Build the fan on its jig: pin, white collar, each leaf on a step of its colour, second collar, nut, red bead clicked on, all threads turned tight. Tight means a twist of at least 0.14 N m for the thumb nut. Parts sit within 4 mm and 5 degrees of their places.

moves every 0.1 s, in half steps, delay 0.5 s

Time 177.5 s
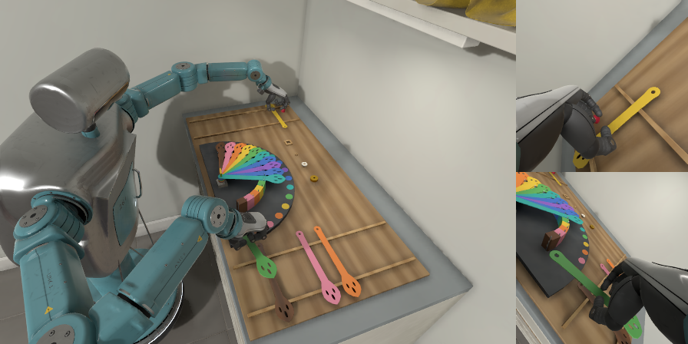C542 R495654361500600500582500557006t518531606i518561608m507543571e441614285 L523671543500600500405500469013t517472606i517433608m506457574e428623524

R501502606501466498500
R500500603501466498500
R498502598500466500500
R499502588502470501500
R501502574503476499500
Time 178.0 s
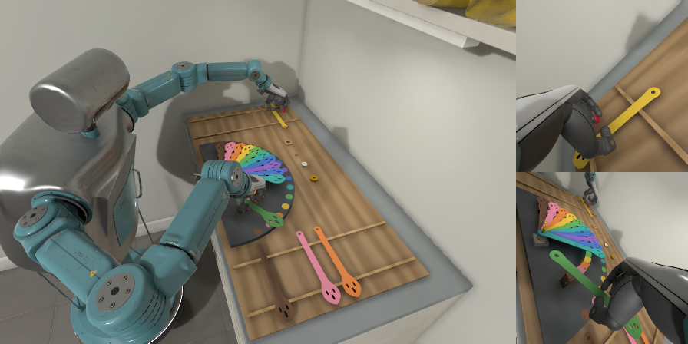C542 R495652389499600500559501581006t518531606i518561608m507543571e456611304 L523671544500600500405500469013t517472606i517433608m506457574e428623524

R501500552501482498500
R499500534500488500500
R501500520501494498500
hold
R499500502
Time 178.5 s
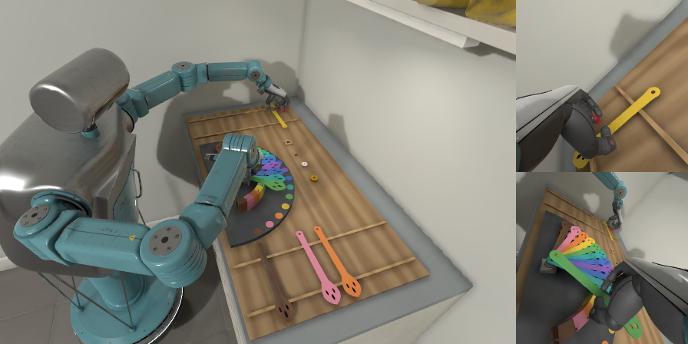C542 R495653414499600500533500594006t518531606i518561608m507543571e465614326 L523671544500600500405500469013t517472606i517433608m506457574e428623524

hold
hold
hold
hold
hold
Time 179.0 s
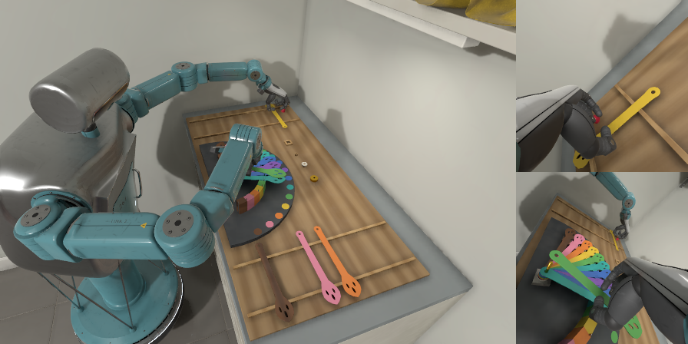C542 R495653421500600500525500597006t518531606i518561608m507543571e466614331 L523671544500600500405500469013t517472606i517433608m506457574e428623524

R501504498
R501510498499498502500e500498500
R499516497
R498518499502498501500
R498516499
R500512500
R500508500
R500506500
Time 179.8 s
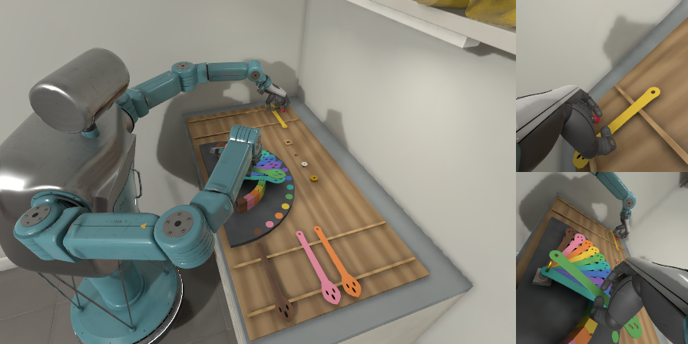C542 R495654421500600500525500597006t518531606i518561608m507543571e466614331 L523671543500600500405500469013t517473606i517433608m506457574e428623524

R500508500
R500510500
hold
R500502500
hold
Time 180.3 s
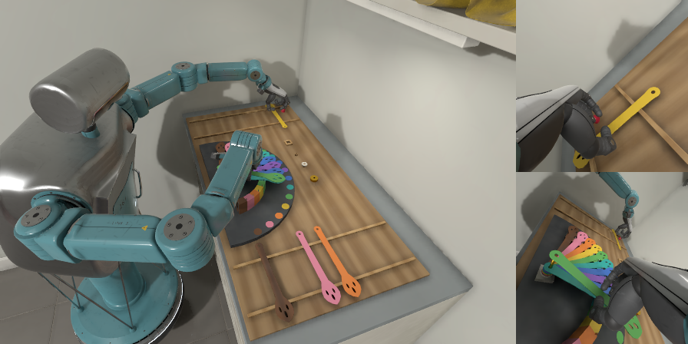C542 R495658421500600501524500597006t518531606i518561608m507543571e466616330 L523671544500600500405500469013t517473606i517433608m506457574e428623524

hold
hold
R500508500
R500518500
R500526500
R500528500
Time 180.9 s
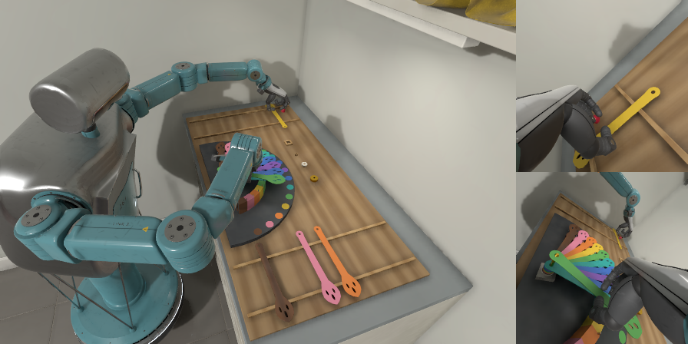C542 R495659421500600501524499597006t518531606i518561608m507543571e466617330 L523671544500600500405500469013t517472606i517433608m506457574e428623524

R500524500
R500516500
R500508500
hold
Ri500499500
Rt500499500i500501500
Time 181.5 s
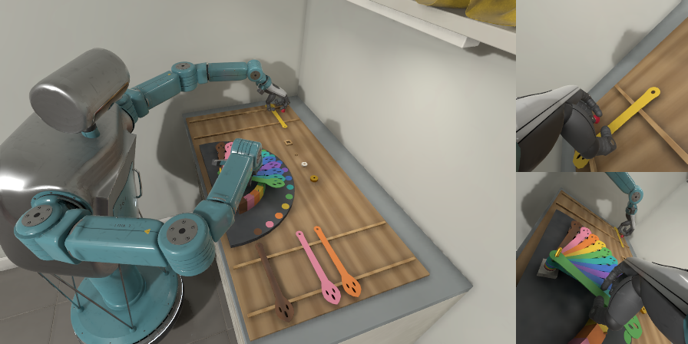C542 R495665421500600501524500597006t518531606i518561608m507543571e467620329 L523671544500600500405500469013t517473606i517433608m506457574e428623524

Rt500498500i500502500
Rt500497501i500503500
Rt500497500i500504500m500500501
Rm500500502
Rm500500503
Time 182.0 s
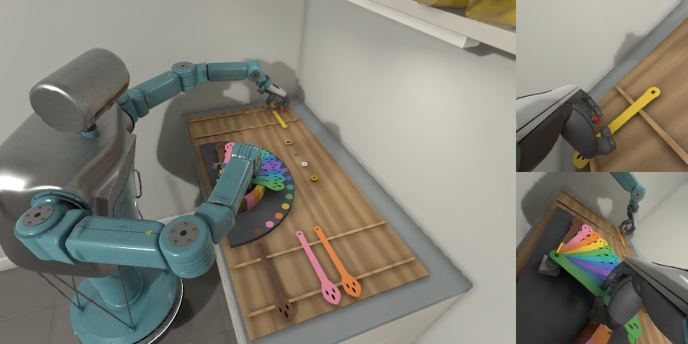C542 R495666421500600501524499597006t518531606i518561608m507543571e467621329 L523671544500600500405500469013t517473606i517433608m506457574e428623524

Ri499501500
hold
hold
R500488500m499500501 L500508500
R501476498 L499516497
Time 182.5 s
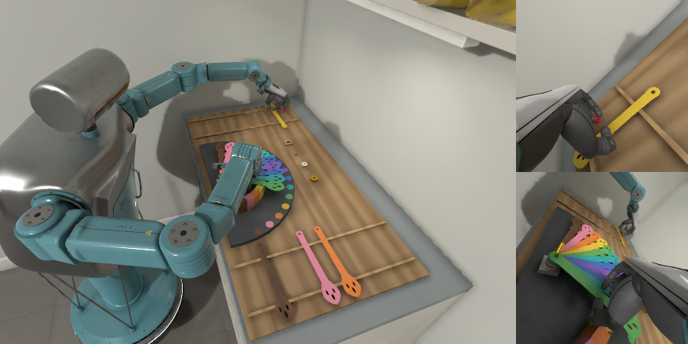C542 R495666421500600501524499597012t518528606i518566608m507543573e467621329 L523671544500600500405500469013t517472606i517433608m506457574e428623524

R514464486498506499500 L499524497
R530462467500514500500 L498528499
R551474443500526500500e491480464 L498522499
R566494425500534500500e489486457 L498514499t500497500i500503499
R575502420500536500500 Lt500495500i501506499
R576504418500536500500 L500504500i501505500
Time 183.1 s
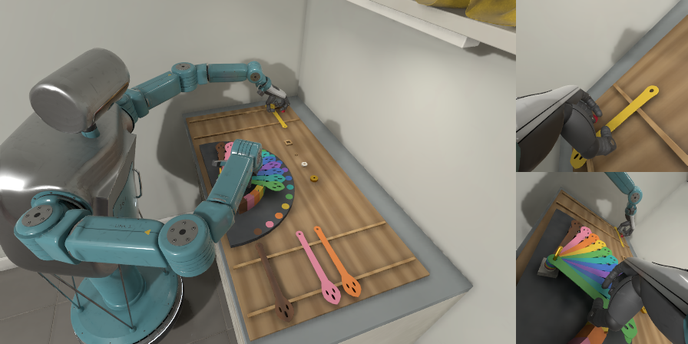C542 R496662420500600500526500597012t518528606i517566608m506543574e466619329 L523674543500600500405500469013t517472606i517433608m506457574e428624525

R574504417500538500500 Li500505500
R574504417498538499500 Lt500499500i500502500
R576508418498536499500e491498479 Lt500502499i500501499m500500499
R575512420500536500500e493500484 Lm500500498
R572520421500536500500e496506490 L500500500t500500499i500502499m500500497
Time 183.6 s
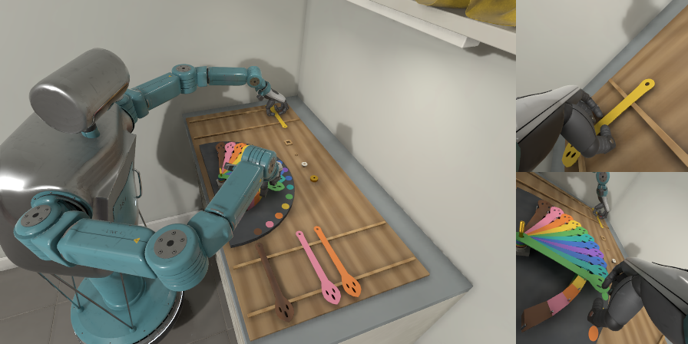C542 R513659401500600501552500585012t518528606i517566608m506543574e464617319 L523678543500600500405500469007t517469606i518438608m506457574e428625525

R570528420498536499500e498512495
R572532421499536497500e503514503
R571532425499536497500 Lm500500499
R562528432498532499500
R551526443500526500500
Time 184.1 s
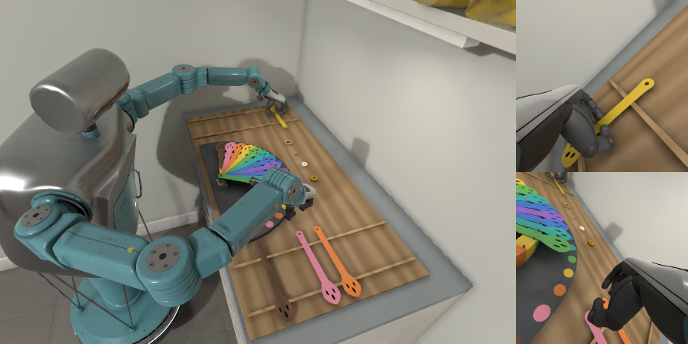C542 R531661381499600501576500566012t518528606i517566608m506543574e462617314 L523678543500600500405500469008t517470606i518439607m506457573e428625525

R538518459501518498500
R526512474499512497500
hold
R503500497
R500500500500500500500
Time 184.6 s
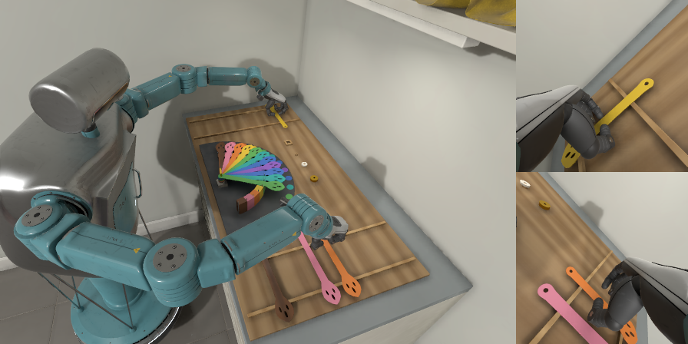C542 R548669361499600500592500539012t518528606i517566608m506543574e463621316 L523677543500600500405500469007t517469606i518439607m506456570e428625525

hold
L500498500
L500488500
L500474500
L498454495500502500500
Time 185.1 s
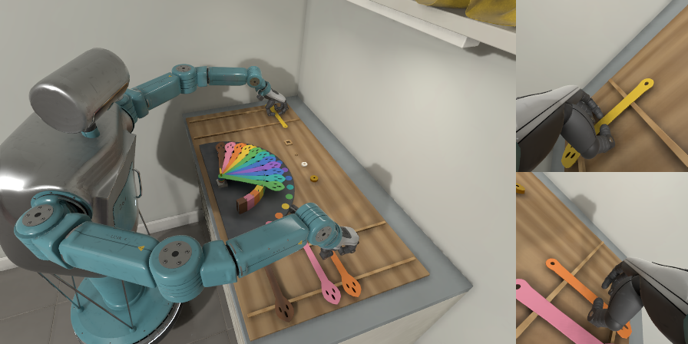C542 R553671356500600500595500532012t518528606i517566608m506543574e464623319 L523677543500600500405500469007t517469606i518439607m506456570e428625525

L495440485500508500500
L491442462500520500500
L486456443500530500500e480478512
L484468431500536500500
L485472429499536502500
L485474429499538502500
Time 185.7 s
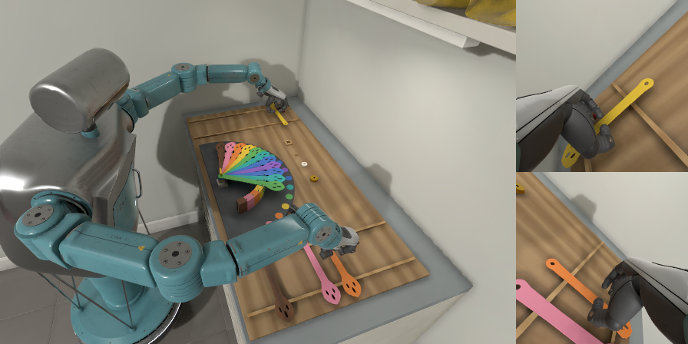C542 R553671357500600500595500532012t518528606i517566608m506543574e464623319 L522670542500600500405500470007t517469606i518439607m506456570e427622525

L485474429500538500500
L483474429500538500500
L483476429499536502500
L485480429497536501500
L485482429498538499500
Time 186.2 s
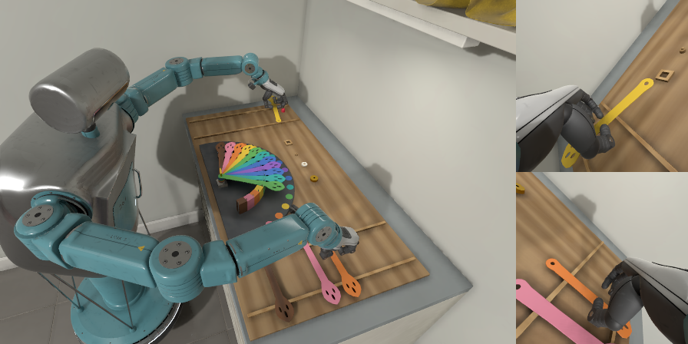C542 R553671357500600500595500532012t518528606i517566608m506543574e464623319 L519661528500600500400500495007t517469606i518439607m506456570e423619527

L485488429500538500500
L485492429499536502500e509492493
L485498429499536502500
L484500431500538500500
L483502429500538500500
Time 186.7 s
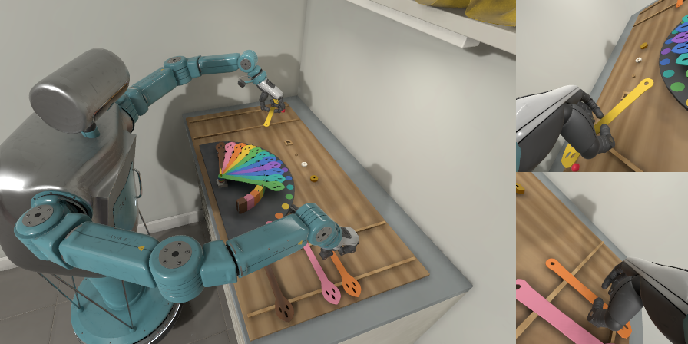C542 R553671357500600500595500532012t518528606i517566608m506543574e464623319 L514654507500600500405500533007t517469606i518439607m506456570e423618528

L482500431499536502500
L485500429497536501500
L485502429498538499500
L485500429500538500500e528494479
L485500429500536500500
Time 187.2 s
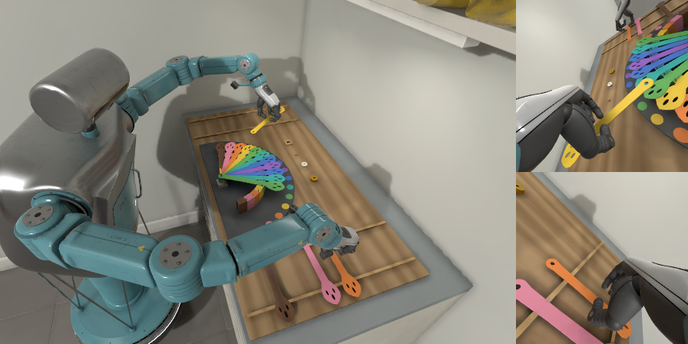C542 R553671357500600500595500532012t518528606i517566608m506543574e464623319 L510652489500600501422500563007t517469606i518439607m506456570e426618525

L484500431500536500500
R500500500 L484502431499538502500
L485502429499538502500
L483500429500536500500
L483500429500536500500
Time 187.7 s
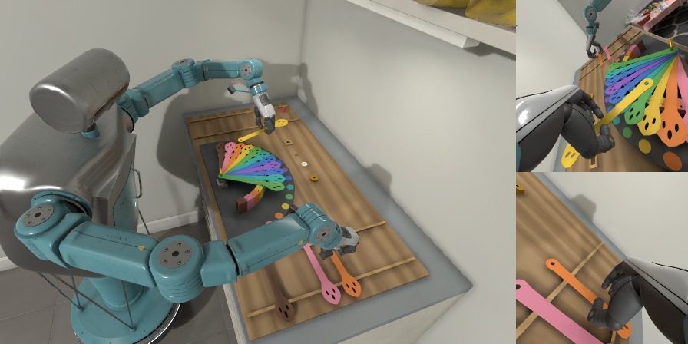C542 R553671357500600500595500532012t518528606i517566608m506543574e464623319 L506652470500600500448500585007t517469606i518439607m506456570e433618520

L485500429500536500500e535496460
L485500429498538499500e534496458
L484500431498538499500e536498452
L484500431499536502500
L485502429500536500500
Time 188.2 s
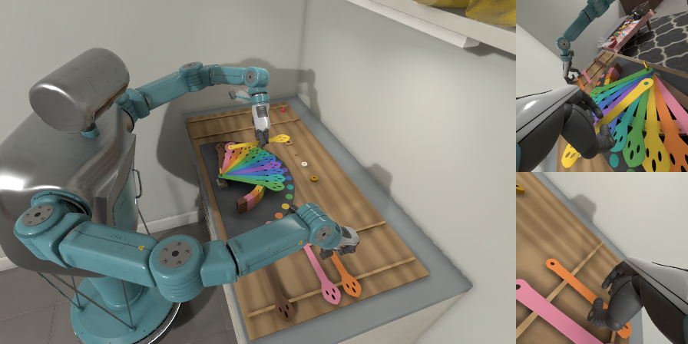C542 R553671357500600500595500532012t518528606i517566608m506543574e464623319 L501652451500600500480500598007t517469606i518439607m506456570e442619512

L484502431500536500500
L485500436500534500500
L487500445500528500500
L491500458500522500500
L494500472500516500500
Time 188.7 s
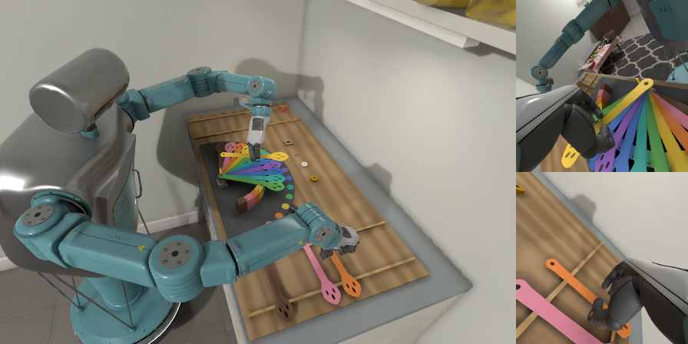C542 R553671357500600500595500532012t518528606i517566608m506543574e464623319 L497653432500600500514500599007t517469606i518439607m506456570e452618498

L497500481500510500500e506492481
L497500490
hold
hold
hold
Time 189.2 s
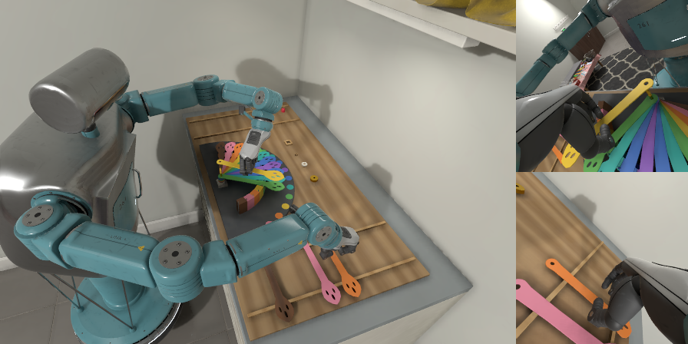C542 R553671357500600500595500532012t518528606i517566608m506543574e464623319 L494653418500600500540500592007t517469606i518439607m506456570e457619486

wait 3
L500506500
L500512500500502500500
L500518500500504500500
L500520500
L498516499500502500500
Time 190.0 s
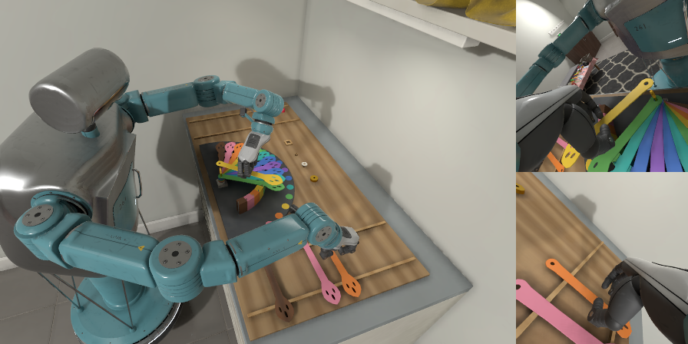C542 R553671357500600500595500532012t518528606i517566608m506543574e464623319 L493653416500600500543500590007t517469606i518439607m506456570e457618485

L500512500
L501508498
L501506498
L500508500
L500510500
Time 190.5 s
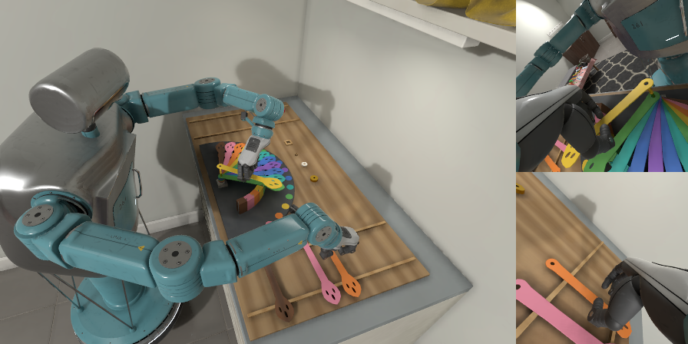C542 R553671357500600500595500532012t518528606i517566608m506543574e464623319 L493656416500600500544500590007t517469606i518439607m506456570e458620485

hold
L500502500
hold
hold
hold
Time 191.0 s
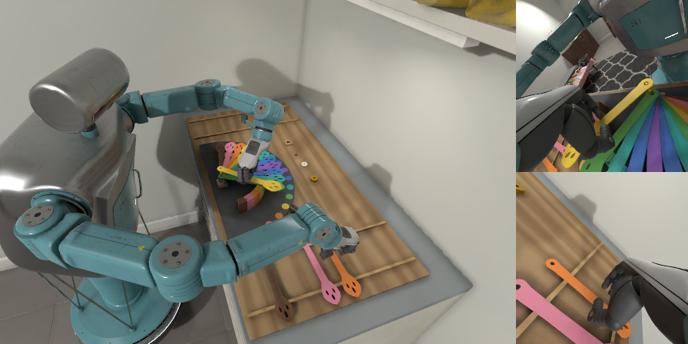C542 R553671357500600500595500532012t518528606i517566608m506543574e464623319 L493659416500600500545500589007t517469606i518439607m506456570e458622485

L500508500
L500516500
L500524500
L500526500
L500520500
L500514500
hold
L500502500
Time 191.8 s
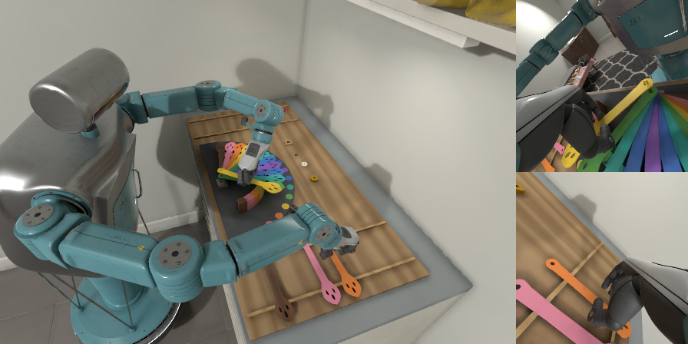C542 R553671357500600500595500532012t518528606i517566608m506543574e464623319 L493662416500600500545500589007t517469606i518439607m506456570e458623485

Li500501500
Lt500501500i500499500
Lt500502500i500498500
Lt500503501i500497500
Lt500503500i500495500m500500501
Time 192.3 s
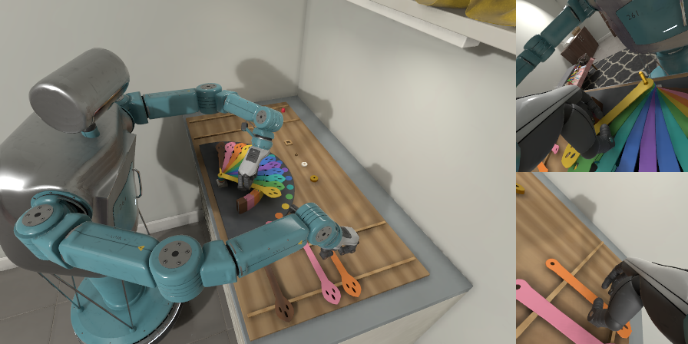C542 R553671357500600500595500532012t518528606i517566608m506543574e464623319 L493666416500600500545500589007t517469606i518439607m506456570e458625485

Li499496500m500500502
Lm500500503
Lm500500503
hold
Lt500500501
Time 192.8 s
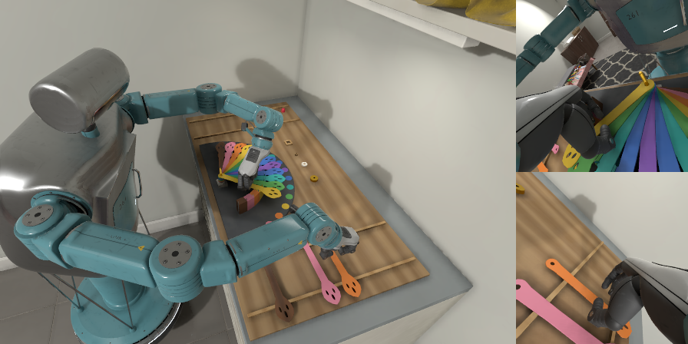C542 R553671357500600500595500532012t518528606i517566608m506543574e464623319 L493666416500600500545500589010t517472606i518437608m506456570e458625485

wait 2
R500508500 L500488500t500502500i500498500
R500516500 L500474500
R500524500 L505464504500492500500i500498500e499474504
R500526500 L513462511500482500500
R500522500 L521474517500472500500
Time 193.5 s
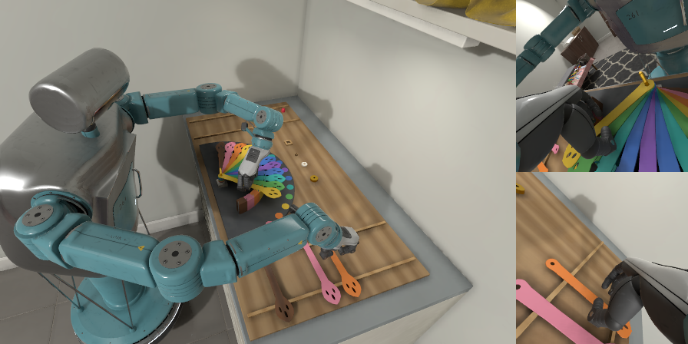C542 R553671357500600500595500532012t518528606i517566608m506543574e464623319 L493666416500600500545500589014t517473607i517433608m506457574e458625485

R500516500t500502500i501497500 L526492521500466500500
Rt500505500i501495500 L528500522500462500500
L530502523500462500500
Ri500495500 L528502522500462500500
Ri500495500 L528502522500462500500
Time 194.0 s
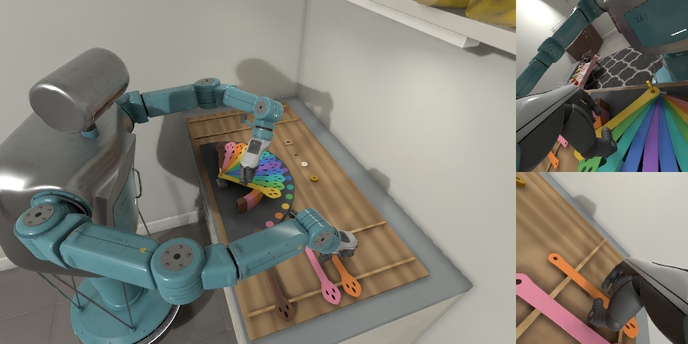C542 R553676357500600500595500532012t518528606i517566608m506543574e464625319 L495658417500600500537500593017t517475606i517431608m506457574e457621486

Rt500498500i500499499 L530502523500462500500e485488526
Rm500500498 L528502522500462500500
R501502498t500501499i500498499 L530500523500462500500
Rm501500497 L528500522501462498500
L527502524501462498500
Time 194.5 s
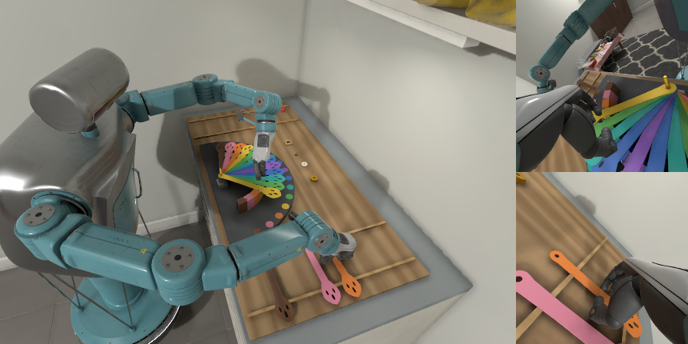C542 R553677357500600500595500532006t518531606i518561608m506543574e464626319 L503658423500600500499500600017t518475606i517431608m506457574e454620494

L528500522500462500500
L530502523500462500500
Rm500501499 L530502523500462500500
L528502522501462498500
L528500522501460498500e494478504
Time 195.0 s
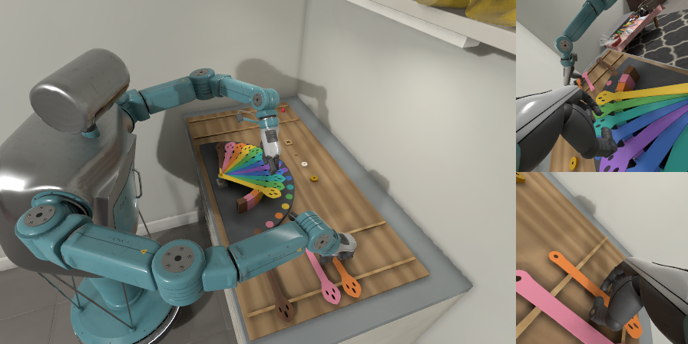C542 R553677356500600500595500532006t518531606i518561608m507543571e464626319 L511658429500600500464500593017t518475606i517431608m506457574e451617499

L530500523500460500500
L530500523500462500500
L528502522500462500500
L528500522501462498500
L528502522501462498500
